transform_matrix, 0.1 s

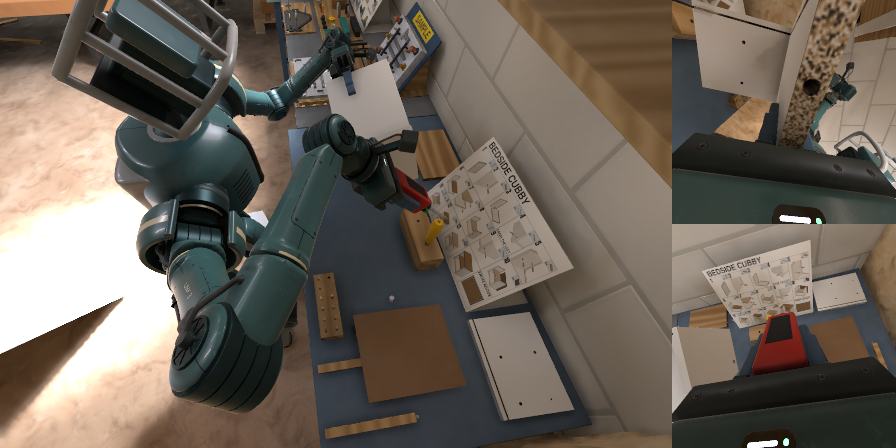R 453 -190 1251, 71 -1 -71, 0 -100 1, 42. L 424 212 1184, 3 -99 -15, -33 -15 93, 16. Base. Camera 263 -522 1712, 9 53 -85, 99 -15 1
right matrix: 0.708 -0.003 0.706 0.453 0.005 -1.000 -0.009 -0.190 0.706 0.010 -0.708 1.251; gripper: 0.042
left matrix: 0.944 -0.329 0.034 0.424 -0.017 -0.151 -0.988 0.212 0.330 0.932 -0.148 1.184; gripper: 0.016
base: 0.000 0.000 0.000

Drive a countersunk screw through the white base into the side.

right matrix: 0.706 -0.003 0.708 0.452 0.005 -1.000 -0.009 -0.190 0.708 0.010 -0.706 1.252; gripper: 0.020
left matrix: 0.952 -0.303 0.046 0.392 -0.036 -0.263 -0.964 0.169 0.304 0.916 -0.261 1.185; gripper: 0.000
